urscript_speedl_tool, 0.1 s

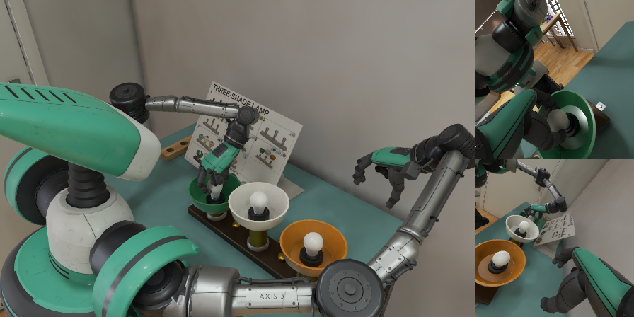R 293 549 662, -9 99 11, -56 -14 82, 70, tips 15 5 124, 23 90 125, 6 89 125, -10 40 66, -21 39 60. L -74 686 859, 0 100 -1, 84 0 54, 37, tips 17 -20 124, 24 -73 125, 6 -72 125, -10 -43 56, -22 -41 51. Base. Camera 823, -1 57 82, 100 1 0

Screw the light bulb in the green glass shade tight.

speedl(in_tool([0.000, 0.000, 0.000, 0.00, 0.00, 0.00]), a=5) # right
rq_move(70) # right
set_thumb([0.000, 0.000, 0.000]) # right
set_index([0.000, 0.000, 0.000]) # right
set_middle([0.000, 0.000, 0.000]) # right
set_ring([0.000, 0.000, 0.000]) # right
set_little([0.000, 0.000, 0.000]) # right
speedl(in_tool([0.006, 0.007, 0.002, -0.01, 0.01, 0.06]), a=5) # left
rq_move(196) # left
set_thumb([0.000, 0.000, 0.000]) # left
set_index([0.000, 0.000, 0.000]) # left
set_middle([0.000, 0.000, 0.000]) # left
set_ring([0.000, 0.000, 0.000]) # left
set_little([0.000, 0.000, 0.000]) # left
set_base([0.000, 0.000, 0.00])
